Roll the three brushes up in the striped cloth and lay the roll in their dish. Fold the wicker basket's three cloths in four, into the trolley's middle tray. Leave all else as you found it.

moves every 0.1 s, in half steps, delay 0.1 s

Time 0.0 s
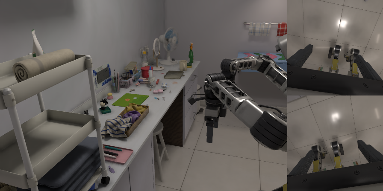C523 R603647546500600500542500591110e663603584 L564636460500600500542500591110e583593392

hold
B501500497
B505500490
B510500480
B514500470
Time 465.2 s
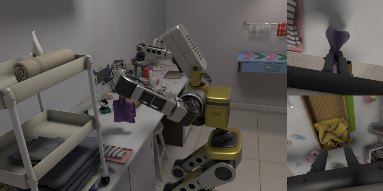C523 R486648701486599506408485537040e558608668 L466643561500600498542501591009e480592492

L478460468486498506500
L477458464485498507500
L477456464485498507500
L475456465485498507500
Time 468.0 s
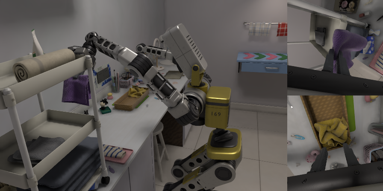C523 R486648701486599506408485537040e558608667 L425585500471562427523579557009e496574499

L473486447482500507500e489510473
L475494445482500507500e491510469
L478498448482500507500e492510465
L487500468e495508476
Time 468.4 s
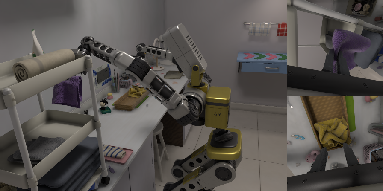C523 R486648701486599506408485537040e558608667 L419582488468550419518587546009e493576493

L496500490496500502500
hold
hold
hold
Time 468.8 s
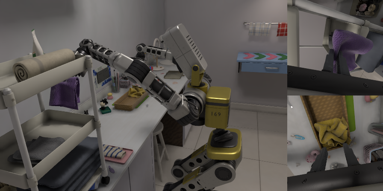C523 R486648701486599506408485537040e558608667 L418582485467547418517588543009e493577490

hold
hold
hold
hold
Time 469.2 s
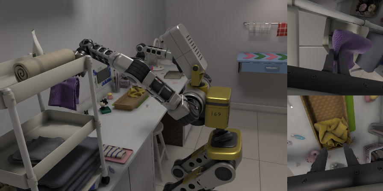C523 R486648700486599506408485537040e557608667 L418582485468547418517588543009e493577491

hold
hold
hold
hold
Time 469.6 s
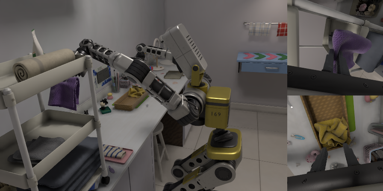C523 R486648700486599506408485537040e557608667 L418582485468547418517588543009e493577491

hold
hold
hold
hold
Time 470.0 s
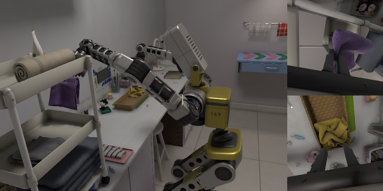C523 R486648700486599506408485537040e557608667 L418582485468547418517588543009e493577491

hold
hold
hold
hold
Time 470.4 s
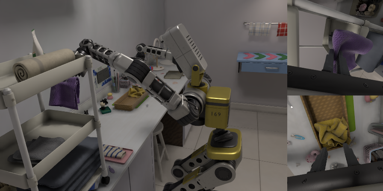C523 R486648700486599506408485537040e557608667 L418582485468547418517588543009e493577491

hold
hold
hold
hold
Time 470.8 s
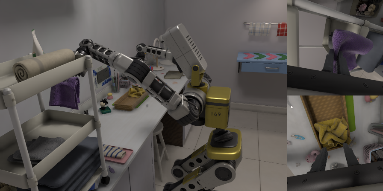C523 R486648700486599506408485537040e557608667 L418582485468547418517588543009e493577491

hold
hold
hold
hold
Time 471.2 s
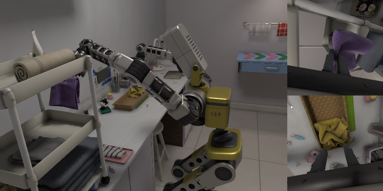C523 R486648700486599506408485537040e557608667 L418582485468547418517588543009e493577491

hold
hold
hold
hold
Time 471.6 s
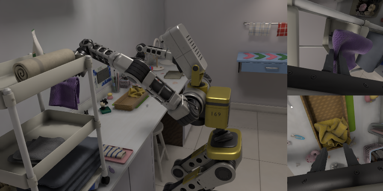C523 R486648700486599506408485537040e557608667 L418582485468547418517588543009e493577491

hold
hold
hold
hold
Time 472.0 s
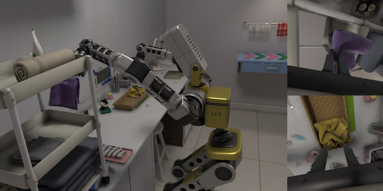C523 R486648700486599506408485537040e557608667 L418582485468547418517588543009e493577491

hold
hold
hold
hold
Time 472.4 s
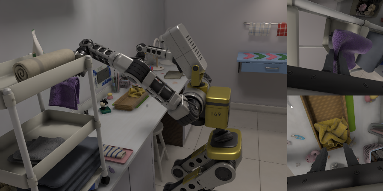C523 R486648700486599506408485537040e557608667 L418582485468547418517588543009e493577491

hold
hold
hold
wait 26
L495500487492500503500
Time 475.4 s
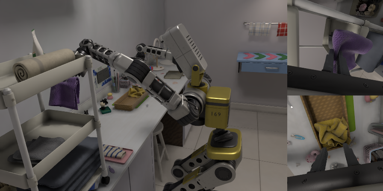C523 R486648700486599506408485537040e557608667 L418582485468547418517588543009e493577491

L488500472486502506500
L482500458482502507500e492514465
L480500448480500509500e488520461
L478504445483500506500e488522461
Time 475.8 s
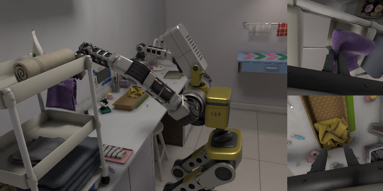C523 R486648700486599506408485537040e557608667 L416582480465538414514592535009e492578486

L478504448486500506500e488524464
L479514450489500506500e488526464
L480528451492500503500e488530461
L479532452493500502500e488532461
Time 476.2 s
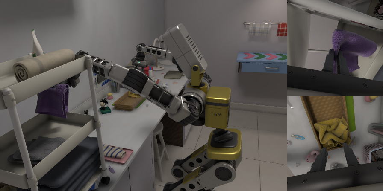C523 R486648700486599506408485537040e557608667 L411584468464528411510596526009e490584478

L481530454e492528468
L482524452e494526472
L482516452499500501500e494526475
L481510454e494522480
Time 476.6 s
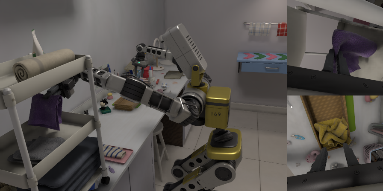C523 R486648701486599506408485537040e558608667 L407591457464525410510597523009e488590470

L481508457e495520485
L482506458e494520486
L485502461
L486502462
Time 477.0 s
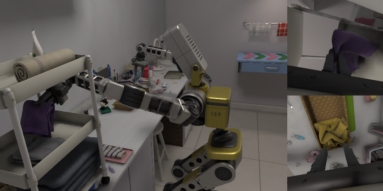C523 R486648700486599506408485537040e558608667 L403593447464525410509597523009e486595467

L487502468500500500500
L488502475
L493500482
L497502494500500500500
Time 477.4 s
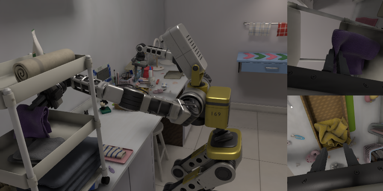C523 R485648700486599506408485537040e558608667 L400593440464525410509597524009e486597466

L502504507503500500500
L506508517506500497500e504492504
L509510520508500497500
L509510522510500496500
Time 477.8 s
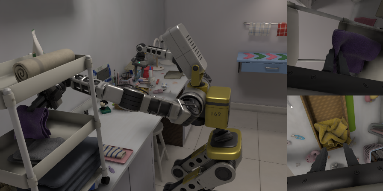C523 R486648700486599506408485537040e558608667 L400594441464528411510596526009e486596466

L509512525514500494500
L512512528517500494500
L513512529520500491500
L513512532522500491500
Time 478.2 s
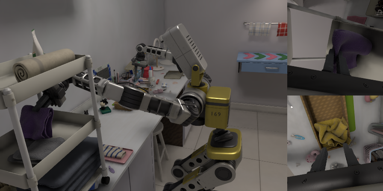C523 R486648701486599506408485537040e557608667 L402597446465538414514592535009e486595467

L513514532524500490500
L513514532524500490500
L512514531525500491500
L512516528524500490500
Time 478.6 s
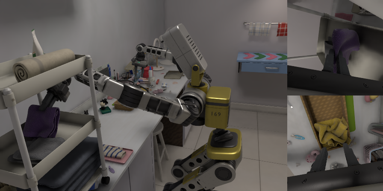C523 R486648700486599506408485537040e557608667 L405600453469555422520584551009e485594470

L512518525522500491500
L506512517514500494500
hold
hold
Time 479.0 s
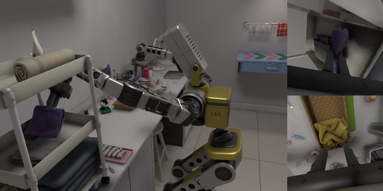C523 R486648700486599506408485537040e557608667 L407603459472567431525574562009e484594472

hold
hold
L504500504503500500500
L507500510504498498500
L509500517506498497500
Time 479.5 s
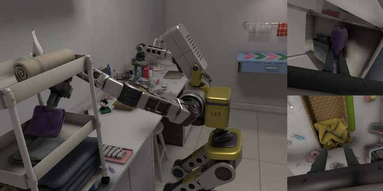C523 R486648700486599506408485537040e558608667 L408603459473568432525573563009e484594472

L509500522508500497500
L509500522508500497500
L509502522510500496500
L509506522510500496500
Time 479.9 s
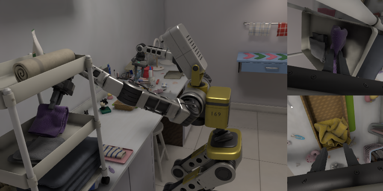C523 R486648700486599506408485537040e557608667 L410603464474572435526569567009e484593473

L509508522510500496500e504494504
L507510515511500494500
L503510508513500495500
L500518500513500495500
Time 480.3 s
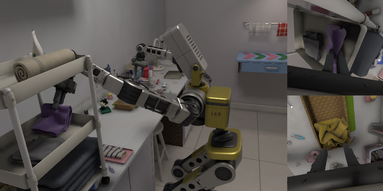C523 R486648701486599506408485537040e558608667 L411605468477578441529563572009e484592474

L500524497513500495500
L498524496513500495500
L498524496510500496500
L497524494508500497500
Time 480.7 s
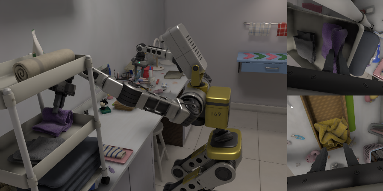C523 R486648700486599506408485537040e558608667 L411609467480583448530556577009e484594473

L498522493507500498500
L498518493504500498500
L497514494
L497508497501500499500
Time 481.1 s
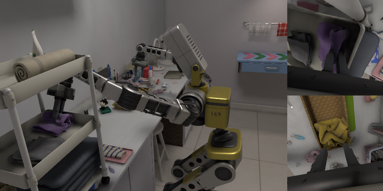C523 R486648700486599506408485537040e557608667 L411614466480585451531553579009e483596470

hold
hold
hold
L499494499499502501500
L499488499496502502500
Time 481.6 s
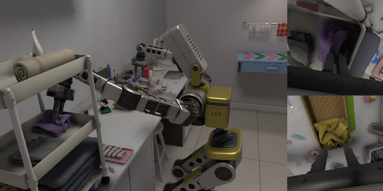C523 R486648700486599506408485537040e558608667 L410614466481585451531552579009e483597470

L499480499492500503500
L499474499490500504500
L501470499487500505500
L501470499487500505500
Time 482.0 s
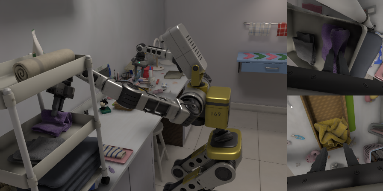C523 R486648701486599506408485537040e558608667 L410610465478582447530557576009e483595472

L500472500486500506500
L500472500485500507500
L500470500483500506500
L500470500485500505500
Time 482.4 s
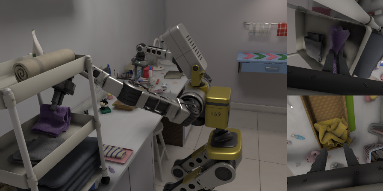C523 R486648700486599506408485537040e558608667 L410604465475575439528566570009e484593473

L500472500486500506500
L500474500485500507500
L499474501485500507500e507486507
L500474503486500506500
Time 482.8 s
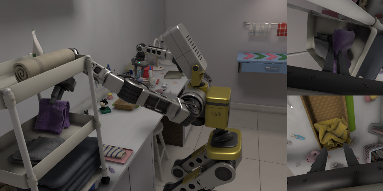C523 R486648700486599506408485537040e557608667 L410598465472566431525575562009e485591475

L501478501487500505500
L500486500490500504500
L499494501494500503500
hold
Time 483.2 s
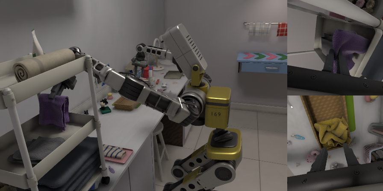C523 R486648700486599506408485537040e557608667 L410593466470559425522581555009e486589476

hold
hold
hold
hold
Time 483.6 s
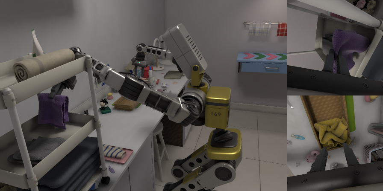C523 R486648700486599506408485537040e557608667 L410593466470558425521581554009e486589476

hold
hold
hold
hold
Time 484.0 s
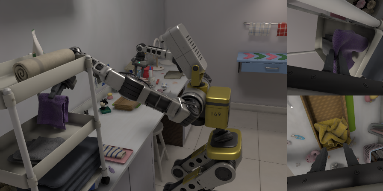C523 R486648700486599506408485537040e557608667 L410593466470558425521581554009e486589476

hold
hold
hold
hold
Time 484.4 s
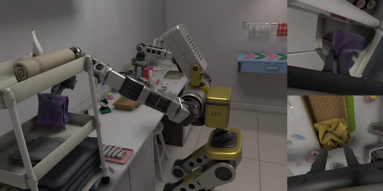C523 R486648700486599506408485537040e557608667 L410593466470558425521581554009e486589476

hold
hold
L500498500
hold
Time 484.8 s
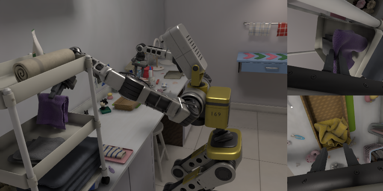C523 R486648700486599506408485537040e557608667 L410593466470558425521581554009e486589476

hold
hold
L500500500
hold
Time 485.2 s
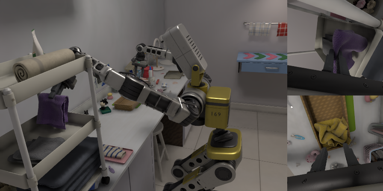C523 R486648700486599506408485537040e557608667 L410593466470558425521581554009e486589476

hold
L499494499492500503500
L499490499483500506500
L498488496479500508500
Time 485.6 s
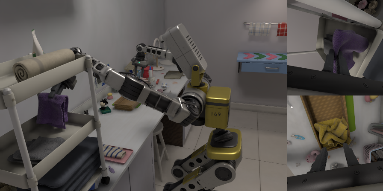C523 R486648700486599506408485537040e557608667 L410592466469555422520584551009e486589476

L497488492475500509500
L495492485473500511500
L491498478473500511500
L488502469478500509500
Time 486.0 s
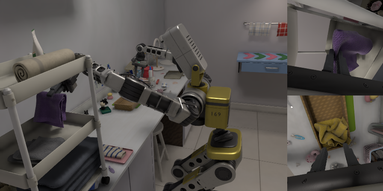C523 R486648701486599506408485537040e557608667 L409590463465537414514593534009e486590473

L486504465482500507500
L485502464489500506500
L485502464494500503500
L486504465496500502500
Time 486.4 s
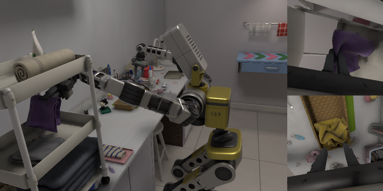C523 R486648700486599506408485537040e557608667 L406591455464526410510597524008e487592469

L485504466
L485502469
L488502472
L491502478
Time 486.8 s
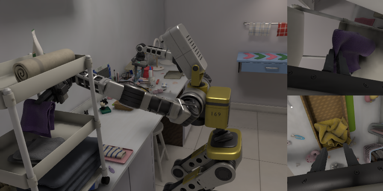C523 R486648700486599506408485537040e557608667 L403591448464525410509597523008e486594467

L495502485
L498500493
hold
L500498500
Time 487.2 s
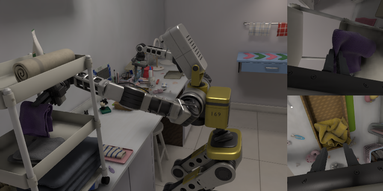C523 R486648700486599506408485537040e557608667 L402592445464525410509597523008e486595466

hold
hold
hold
hold
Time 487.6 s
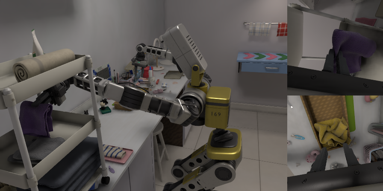C523 R486648700486599506408485537040e557608667 L402592445464525410509597523008e486595466

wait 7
L499506501500500500500
L500512503504498498500
L500516503508498497500
L500518503510500496500
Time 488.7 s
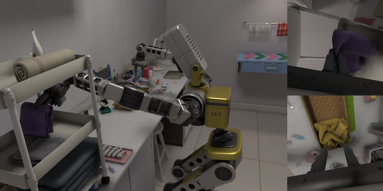C523 R485648700486599506408485537040e557608667 L402594446465528411510596526008e486596466

L502520504510500496500
L502518504513500495500
L503512508515500495500
L506510514517500494500
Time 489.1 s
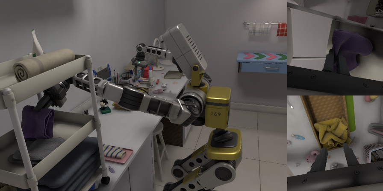C523 R485648700486599506408485537040e557608667 L402597447466537413513593534008e485596467

L509508520518500493500
L510508524520500491500
L512508525522500491500
L511510527521500492500
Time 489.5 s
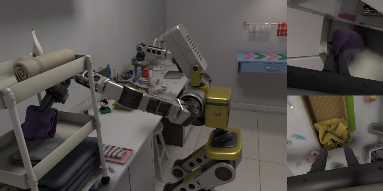C523 R486648700486599506408485537040e557608667 L404599451468550420519586547008e485595469

L509512525520500491500
L510514524521500490500
L510516524522500491500
L509518522521500492500
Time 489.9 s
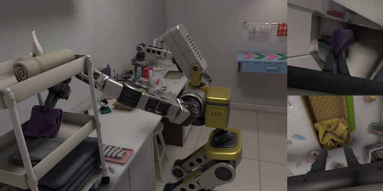C523 R486648700486599506408485537040e557608667 L407602457472564429524577560008e484595471

L508518521521500492500
L507518518518500493500
L507518515515500493500
L506518514515500493500
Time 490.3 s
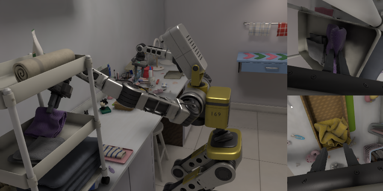C523 R486648700486599506408485537040e557608667 L408606461476575439528566570008e483595473

L506518514514500494500
L505518513513500495500
L504518510511500497500
L504518507510500496500
